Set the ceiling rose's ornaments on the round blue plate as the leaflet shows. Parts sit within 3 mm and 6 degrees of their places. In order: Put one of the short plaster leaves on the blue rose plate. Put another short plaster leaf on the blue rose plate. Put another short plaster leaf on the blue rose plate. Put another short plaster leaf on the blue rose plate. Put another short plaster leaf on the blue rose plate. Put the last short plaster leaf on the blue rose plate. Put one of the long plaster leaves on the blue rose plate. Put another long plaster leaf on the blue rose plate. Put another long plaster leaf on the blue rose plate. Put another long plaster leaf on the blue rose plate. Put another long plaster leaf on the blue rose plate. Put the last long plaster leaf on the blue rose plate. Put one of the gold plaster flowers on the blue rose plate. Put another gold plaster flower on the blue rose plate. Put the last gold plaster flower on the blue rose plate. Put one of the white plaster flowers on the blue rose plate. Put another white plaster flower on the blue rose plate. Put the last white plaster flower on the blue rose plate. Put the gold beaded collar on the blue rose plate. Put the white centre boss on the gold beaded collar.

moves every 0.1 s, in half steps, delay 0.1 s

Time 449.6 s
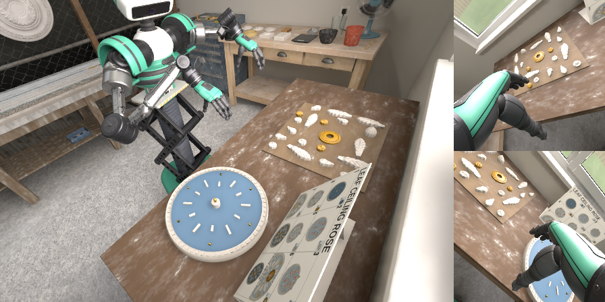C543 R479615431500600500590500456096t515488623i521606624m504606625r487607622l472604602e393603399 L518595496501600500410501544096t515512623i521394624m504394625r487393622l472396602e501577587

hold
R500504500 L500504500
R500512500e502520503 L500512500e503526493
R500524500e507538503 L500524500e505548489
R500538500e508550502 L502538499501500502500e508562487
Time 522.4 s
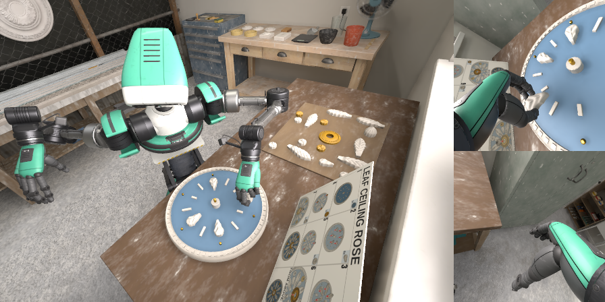C543 R354617350499600503512503401096t515488623i521606624m504607626r488607621l472604602e303618423 L502651349514599496537499593026t515473624i523434625m506432625r490457556l478458551e544618445

L488524479498502501500
L494520492t502476492i499511497m499512495
Lt502481495i499509498m500510497
hold
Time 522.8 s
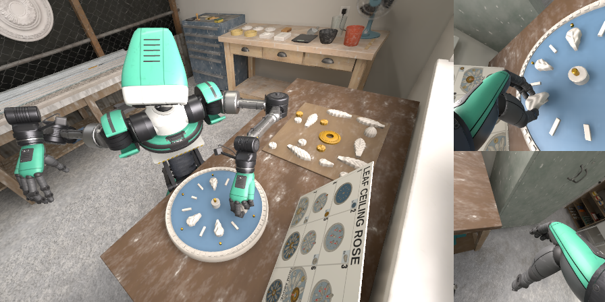C543 R354617350499600503512503401096t515488623i521606624m504607626r488607621l472604602e303618423 L499656345513599495538500592026t515474624i524434625m506432625r490457556l478458551e543619443

hold
Lm499510496
L500500500
L500510500499496498500
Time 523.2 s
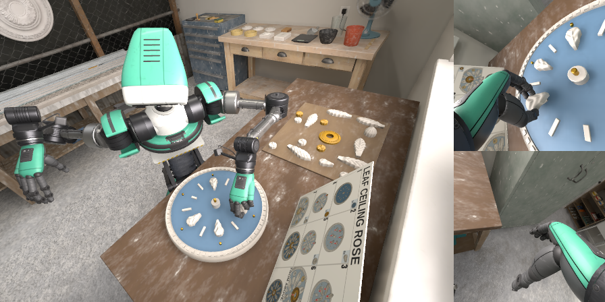C543 R354617350499600503512503401096t515488623i521606624m504607626r488607621l472604602e303618423 L499656345513599495538500592026t515474624i524433625m506432625r490457556l478458551e543619443

L500518500500494500500
L500520500500496500500
L500518500500498500500
L500514500
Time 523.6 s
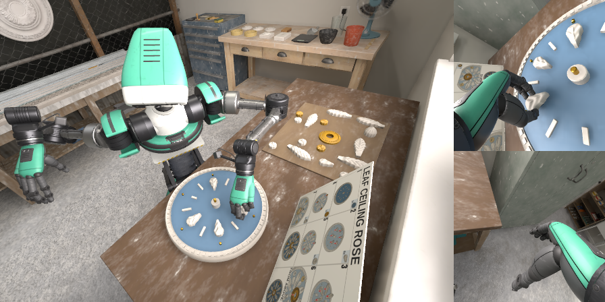C543 R354617350499600503512503401096t515488623i521606624m504607626r488607621l472604602e303618423 L499659345514599495535500593026t515474624i524433625m506432625r490457556l478458551e543620443

L500510500
L502506499
hold
Lt502478493i499510497m500511496
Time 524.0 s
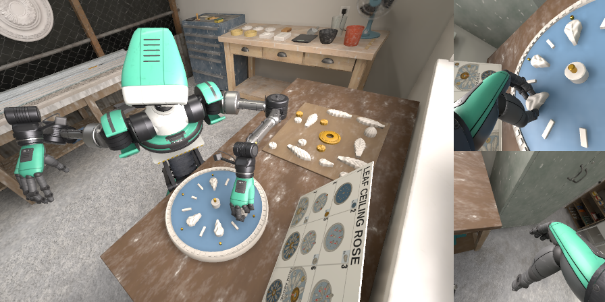C543 R354617350499600503512503401096t515488623i521606624m504607626r488607621l472604602e303618423 L499661345513599495535500594026t515474624i524434625m506432625r490457556l478458551e543621443

Lt502475491i499511496m500512495
Lt502480494i499509498m500510497
Lt500493499i499503500m500503499
Lt500501500i499499500m500499500
Lt500501500i499499500
Lt500502500i500498500m500498500
Lt500502500i500498500m500498500
Lt500505500i500494500m500495500r500501501l500501501
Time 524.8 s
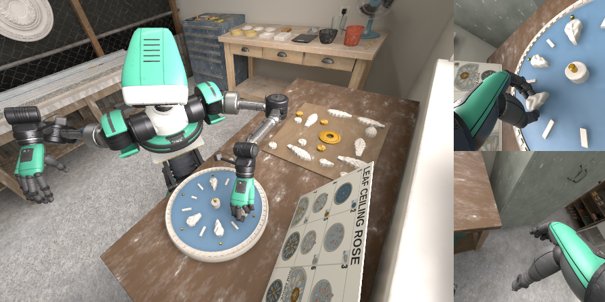C543 R354617350499600503512503401096t515488623i521606624m504607626r488607621l472604602e303618423 L500661345514599495535500594031t515476624i523432626m506430625r490457556l478458551e543621443

Lt500503500i500496500m500497500r500501502
Lr500502506l501502505
Lr500501504l501501504
L498496501l501502504
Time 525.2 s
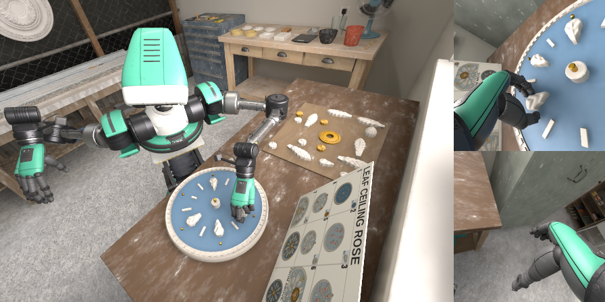C543 R354617350499600503512503401096t515488623i521606624m504607626r488607621l472604602e303618423 L500661345514599495535500594038t515480624i524427626m506426625r490459560l479460554e543621443

L498482501r500502503l500501504
L502466503t500502500i500498500m500498500r500502503l500500504
L521450513r500501503
L543444524501502502500
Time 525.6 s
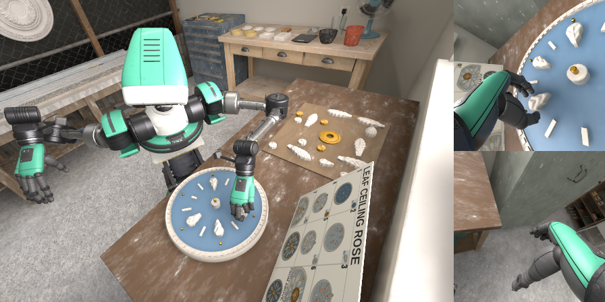C543 R354617350499600503512503401096t515488623i521606624m504607626r488607621l472604602e303618423 L500658345514599495535500594039t515480624i524426626m506426625r490461563l479461558e543620443

L567460542502506503500r500499501e514486556
L583478552502508503500r500499501
L593492556502506503500r500499501
L594498557502506503500
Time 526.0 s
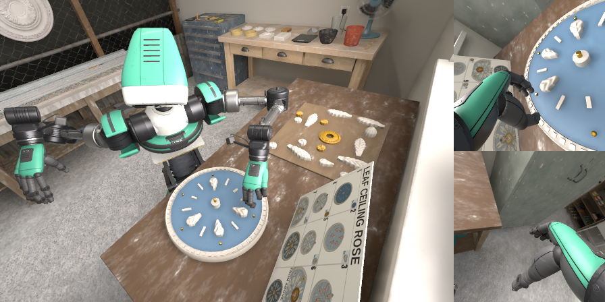C543 R354617350499600503512503401096t515488623i521606624m504607626r488607621l472604602e303618423 L512649353512599495538500592042t515482624i524425626m506425625r490460565l478461559e546618454

L594500557503506505500
L593500556503506505500
L593500556502508503500
L593498556502508503500
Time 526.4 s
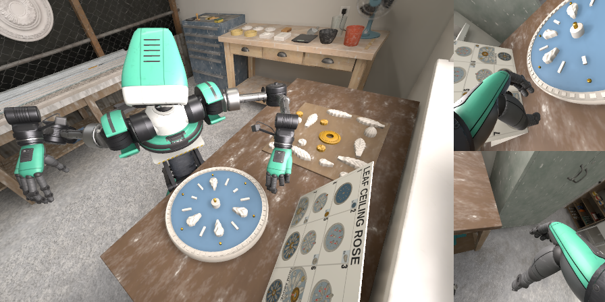C543 R354617350499600503512503401096t515488623i521606624m504607626r488607621l472604602e303618423 L532649365508600496542500591042t515482624i524425626m506425625r490460566l479461559e546620469

L592500558502506503500
L591500557502506503500e495496532
L591500557504506502500e497492521
L593498556504508502500
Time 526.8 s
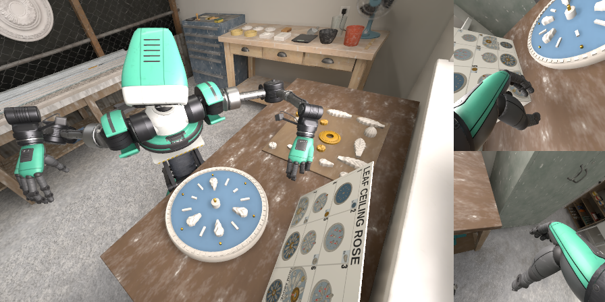C543 R354617350499600503512503401096t515488623i521606624m504607626r488607621l472604602e303618423 L552649378506600496547501588042t515482624i524425626m506425625r490460566l479461559e545620478

L593500556502508503500
L592500554502506503500
L590504555504506502500
L583508552504506502500
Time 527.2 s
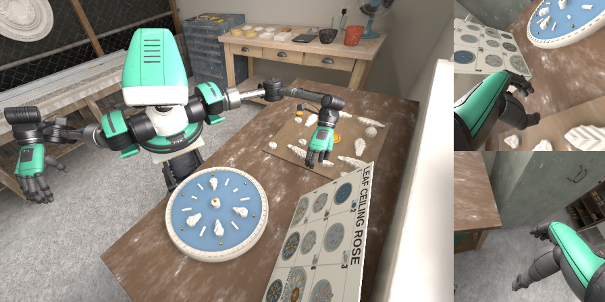C543 R354617350499600503512503401096t515488623i521606624m504607626r488607621l472604602e303618423 L572649390503600498552501586042t515482624i524425626m506425625r490460566l479461559e545620479

L566520540504504502500
L545530528503504501500
L526532517
L513526508
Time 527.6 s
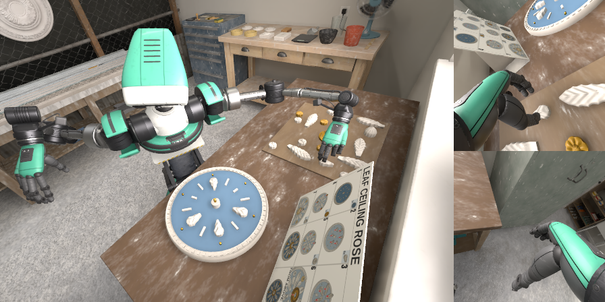C543 R354617350499600503512503401096t515488623i521606624m504607626r488607621l472604602e303618423 L587654400501600499555500583042t515482624i524425626m506425625r490460566l479461559e546621475

L504516502
hold
hold
L500498500
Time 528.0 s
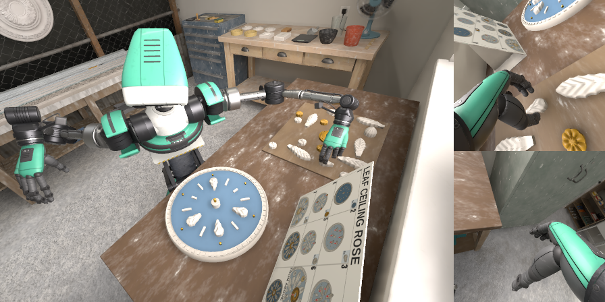C543 R354617350499600503512503401096t515488623i521606624m504607626r488607621l472604602e303618423 L588657400501600500555500583042t515482624i524425626m506425625r490460566l479461559e546622476

L500500500
L500512500501502502500
L498524501501504502500
L498528501
L498526501
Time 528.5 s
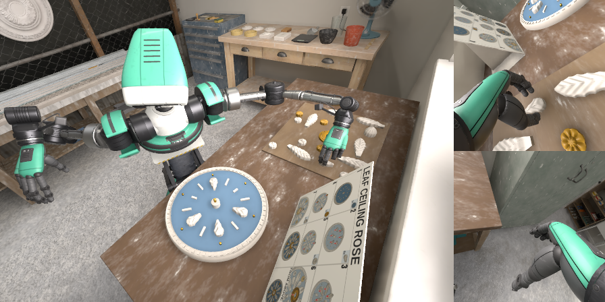C543 R354617350499600503512503401096t515488623i521606624m504607626r488607621l472604602e303618423 L588660400501600500557499582042t515482624i524425626m506425625r490460566l479461559e546623475

L500520500
L500514500
L500508500
hold
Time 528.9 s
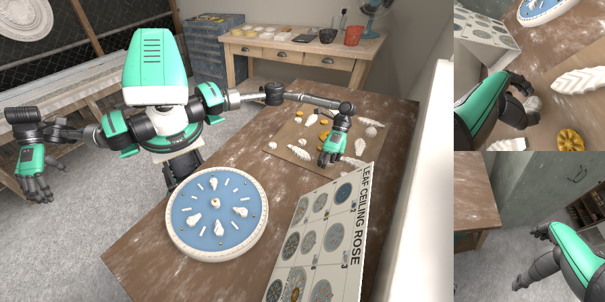C543 R354617350499600503512503401096t515488623i521606624m504607626r488607621l472604602e303618423 L588664400501600500557500582042t515482624i524425626m506425625r490460566l479461559e546623475

hold
Lt500497500i500504500m500503500
Lt500491500i500510500m500508500
Lt500494500i500506500m500506500
